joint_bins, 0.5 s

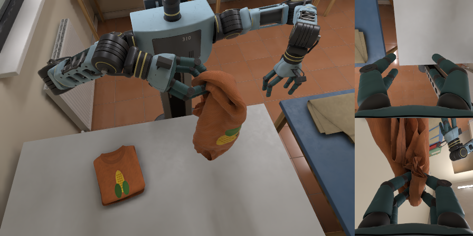R joints 110 45 -71 96 122 -52 -84, 496 -11 1371, 33 87 -35, -86 44 28, 3, tips 18 -7 132, 19 12 132, -19 9 132, -19 -8 132. L joints 146 86 -123 124 105 -98 124, 379 329 1105, 12 -8 -99, -9 -99 7, 71, tips 19 44 131, 19 -43 132, -19 -43 132, -19 43 132. Torso joints 715. Base. Camera 810 -125 1753, -53 7 -84, 23 97 -6

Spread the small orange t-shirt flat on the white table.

133 134 122 132 133 131 195 0 128 128 128 128 128 128 128 128 128 128 128 128 133 156 138 142 126 139 103 156 128 127 128 128 128 128 128 128 128 128 128 128 128 128 128 128
